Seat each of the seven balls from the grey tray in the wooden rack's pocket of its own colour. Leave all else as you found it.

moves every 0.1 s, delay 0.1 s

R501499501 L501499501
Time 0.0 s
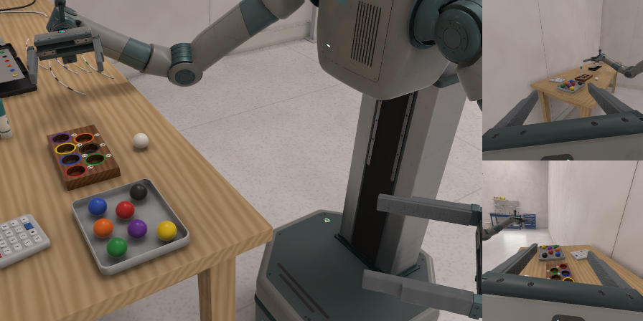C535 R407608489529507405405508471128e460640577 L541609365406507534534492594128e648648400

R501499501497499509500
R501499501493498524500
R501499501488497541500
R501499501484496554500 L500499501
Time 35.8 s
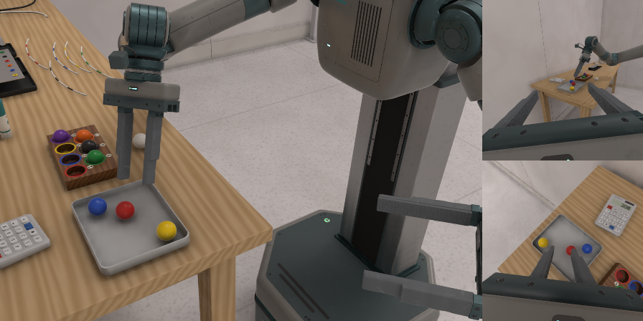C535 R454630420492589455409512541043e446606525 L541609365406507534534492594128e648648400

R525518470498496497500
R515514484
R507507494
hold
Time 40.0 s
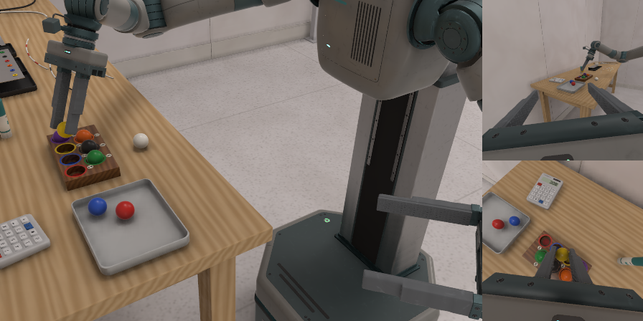C535 R405632468476589460416501554033e438603571 L541609365406507534534492594128e648648400

R493507509
hold
hold
hold
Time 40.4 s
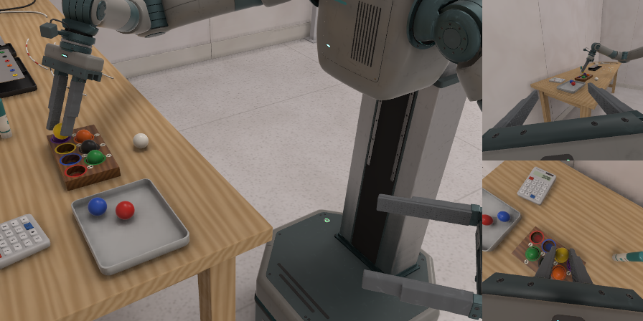C535 R402635472475589461416500555033e439605575 L541609365406507534534492594128e648648400

R500510501
R500521501
R500526501
R500522501
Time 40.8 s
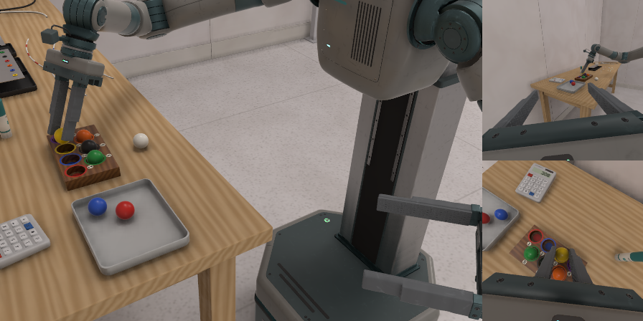C535 R402639471475589462416500555033e440606575 L541609365406507534534492594128e648648400

R500513501
R501507501
hold
R501500501500500500510
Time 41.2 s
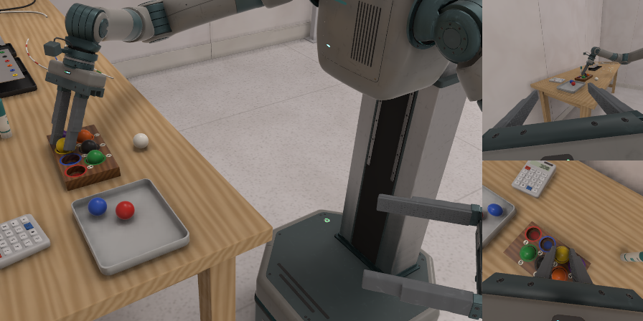C535 R402644471475589461416500555033e441609576 L541609365406507534534492594128e648648400

R501499501500500500506
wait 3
R500499501
hold
hold
R500487501
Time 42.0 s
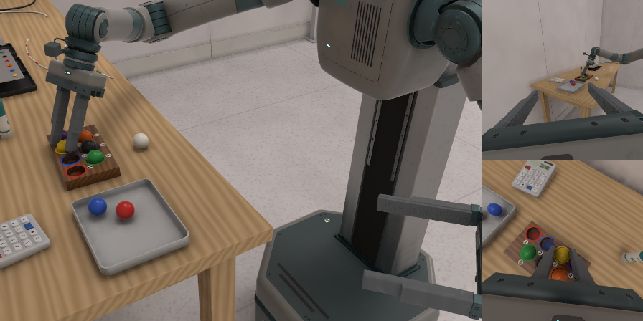C535 R402644472475589462416500555039e441609576 L541609365406507534534492594128e648648400

R502476499
R507466489499501500500e494489483
R515467477
R523472462500502500500
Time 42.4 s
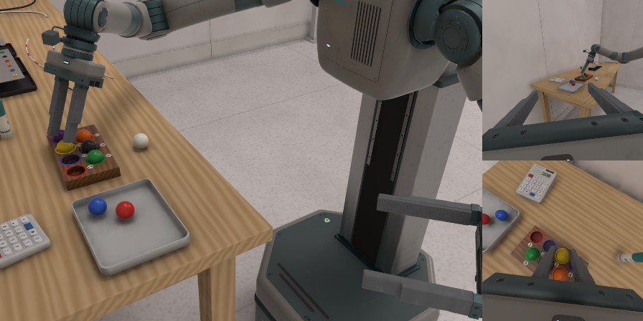C535 R403637470475589461417500555039e440606574 L541609365406507534534492594128e648648400

R529480453500502500504
R533488446500503500500
R534493445500503500500
R534497444499503500500
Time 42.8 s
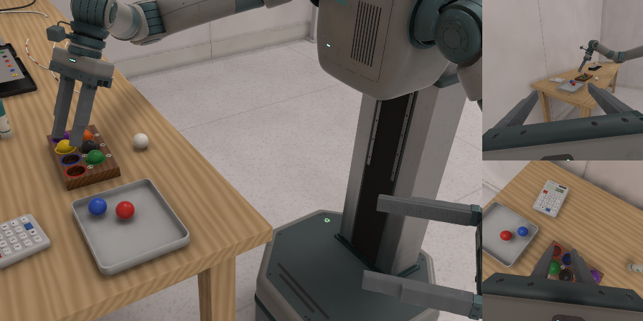C535 R413630453474589462418500557043e438604559 L541609365406507534534492594128e648648400

R534500445499503500500
R533504445e512505443
R532508447500502501500
R527514455500502501500
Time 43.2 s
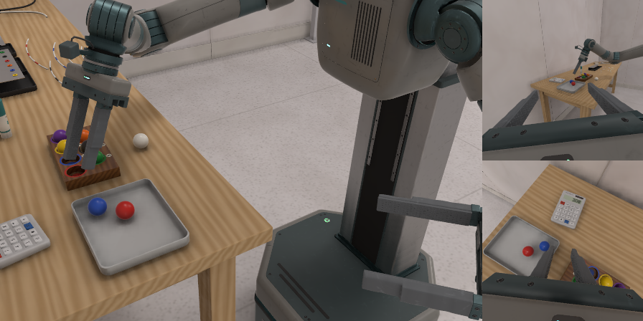C535 R424631434473589463420501560043e440604540 L541609365406507534534492594128e648648400

R521517467499502501500
R513513482
hold
hold
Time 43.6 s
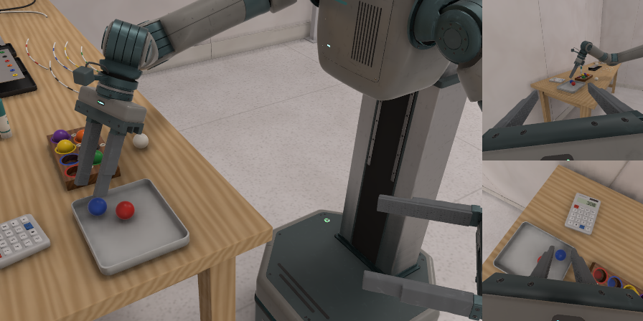C535 R431636423471588463421500562043e445607528 L541609365406507534534492594128e649648400

R500499501500500500500
R500499501
hold
hold
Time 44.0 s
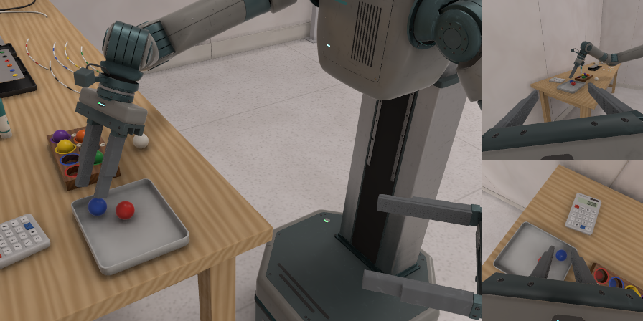C535 R431636423471588463421500562043e445607527 L542609365406507534534492594128e649648400

R501511501
R501523501
R500528502
R500524502
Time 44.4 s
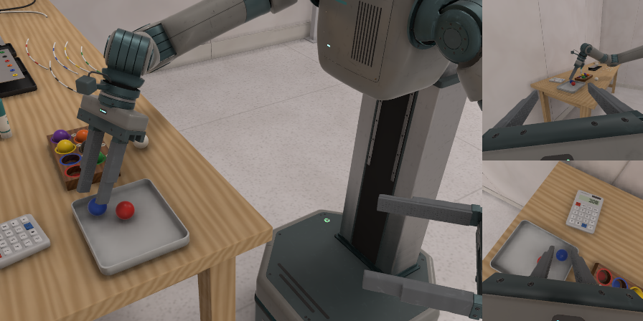C535 R432641423471588463421500562043e446609527 L542609365406507534534492594128e649648400

R500514502
R500507501
R500502501
hold
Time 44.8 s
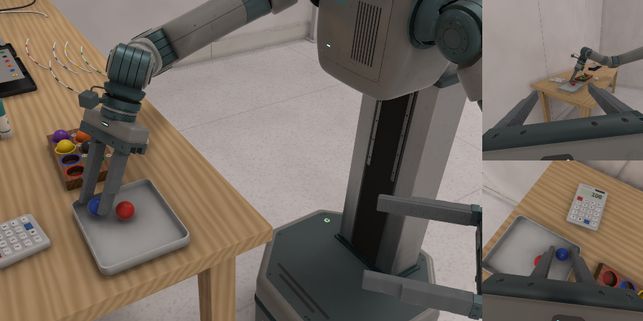C535 R431646423471588463421500562043e446612529 L541609365406507534534492594128e649648400

hold
R501499501500500500486
hold
hold
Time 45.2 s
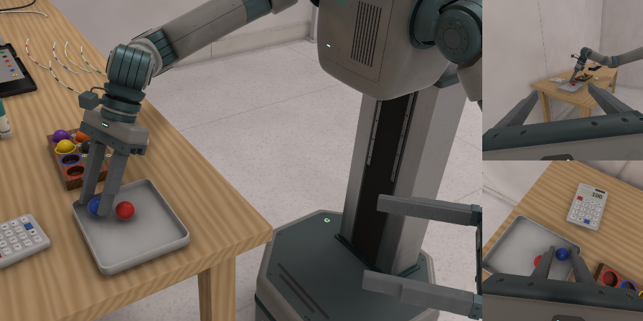C535 R431646423471588463421500562034e447612529 L541609365406507534534492594128e649648400

hold
hold
R500499501499500500494
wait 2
R500499502500500500500
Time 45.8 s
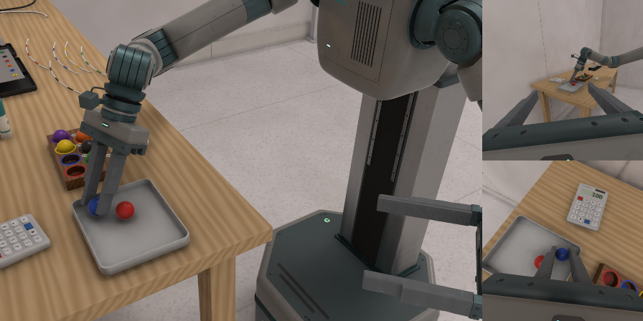C535 R431646423471588463421500562034e447612529 L541609365406507534534492594128e649648400

hold
R500497502500500500490
R500487501
R500475503
R495465510500499500500
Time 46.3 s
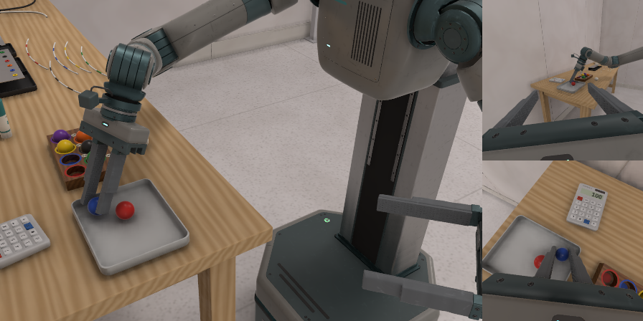C535 R431645423471588463421500562033e446612529 L541609365406507534534492594128e649648400

R488461522501498500500
R479466536501497500500e486484527
R473474547500497500500e486490539
R469484554500497499500e488496548
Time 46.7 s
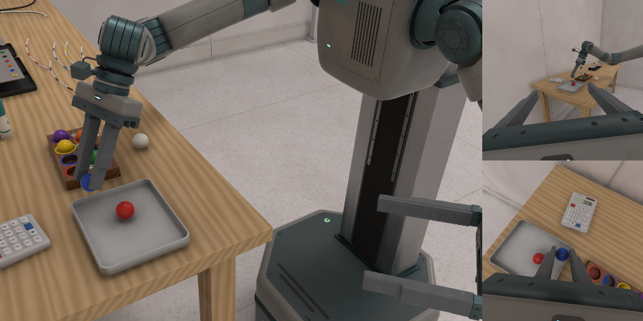C535 R428634428472588463420500560033e443605533 L542609365406507534534492594128e649648400

R467491557500497499500
R466498557500497499500
R467504556501497500500
R472510548501497500500
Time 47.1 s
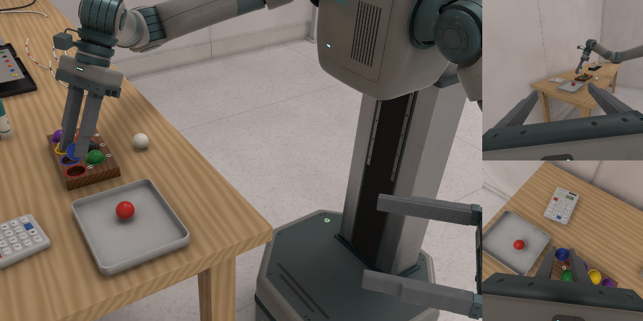C535 R417630447474588462418501557033e439604551 L541609365406507534534492594128e649648400

R479514537
R488512522
R494506511
hold
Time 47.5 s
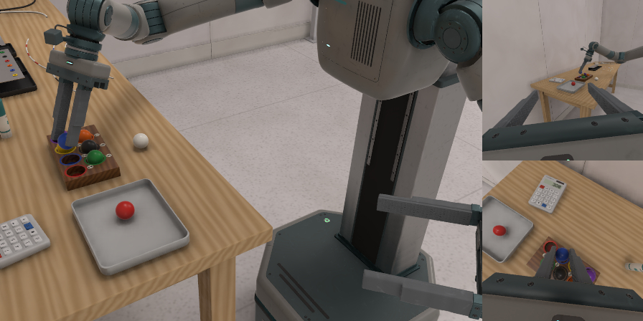C535 R408634460475589461417500555033e438605564 L541609365406507534534492594128e649648400

hold
hold
R501511501500499500500
R501521501
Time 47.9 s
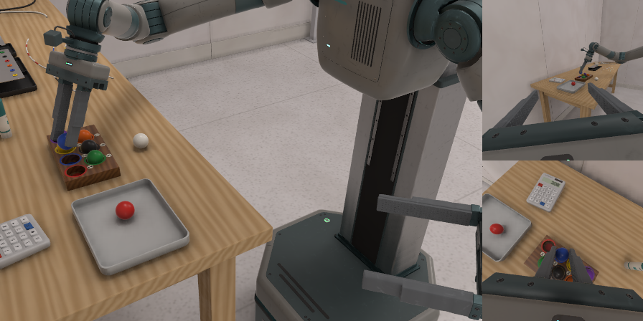C535 R408635461475589462417500555033e439605565 L541609365406507534534492594128e648648400

R501527501
R500521501499500501500
R501514501
R501506501
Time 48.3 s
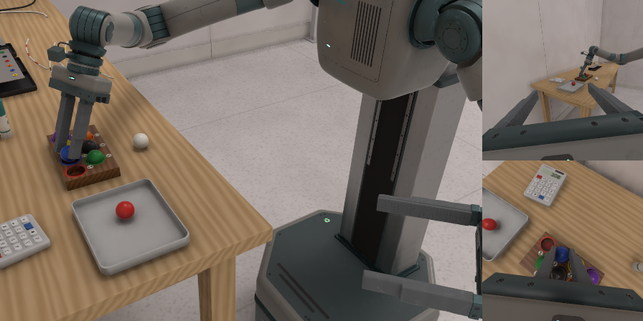C535 R408643461475589461416500555033e440609566 L541609365406507534534492594128e648648400

hold
R501500501500500500510
R501500501500500500506
hold
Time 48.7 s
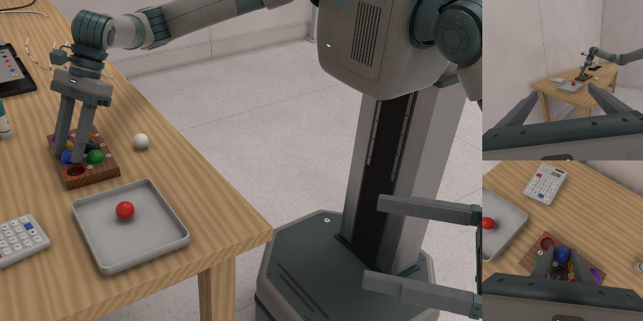C535 R408644461474589461416500555041e440610567 L541609365406507534534492594128e649648400

R500499501
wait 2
R501487501
R502476500
R509467492
